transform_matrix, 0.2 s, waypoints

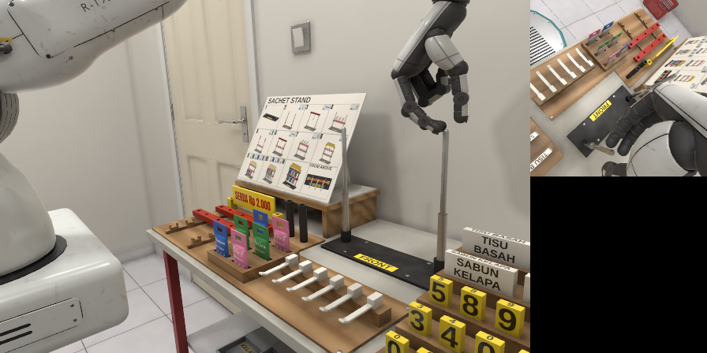R 748 -160 306, 11 -41 -91, -20 89 -42, 19, tips 22 46 177, 34 87 178, 9 87 178, -14 57 94, -30 55 84. Base. Camera 89 -515 376, 57 79 -22, 80 -60 -7
matrix: -0.974 -0.197 0.108 0.748 -0.224 0.885 -0.407 -0.160 -0.015 -0.421 -0.907 0.306; gripper: 0.019; thumb: 0.022 0.046 0.177; index: 0.034 0.087 0.178; middle: 0.009 0.087 0.178; ring: -0.014 0.057 0.094; little: -0.030 0.055 0.084
base: 0.000 0.000 0.000

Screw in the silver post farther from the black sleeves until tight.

matrix: -0.968 -0.228 0.108 0.747 -0.252 0.879 -0.406 -0.159 -0.002 -0.420 -0.908 0.305; index: 0.033 0.087 0.178
